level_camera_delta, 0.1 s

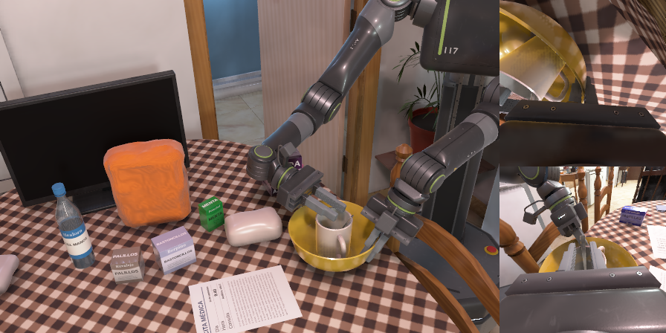R 145 637 783, 75 24 -62, -64 0 -77, 25. L 205 709 722, -47 87 -14, 73 30 -62, 4. Camera 761, -4 55 84, 100 6 0

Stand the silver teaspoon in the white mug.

R500500500 L500500500500500500496
